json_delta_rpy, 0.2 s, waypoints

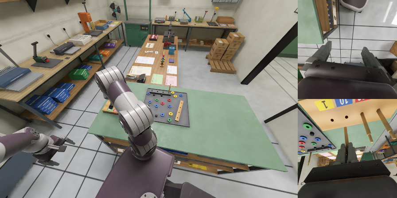R 405 -465 173, 13 -55 -83, 97 24 0, 11. L 435 13 212, 0 0 -100, -11 99 0, 94. Base. Head -65 50. Camera -25 -71 803, 27 -58 -77, -90 -43 0

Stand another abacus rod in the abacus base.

{"right": {"position": {"x": 6.9, "y": 11.9, "z": -27.1}, "rotation": {"roll": 0.7, "pitch": -0.2, "yaw": -0.3}, "grip": 0.00}, "left": {"position": {"x": 0.0, "y": -0.3, "z": 0.0}}}
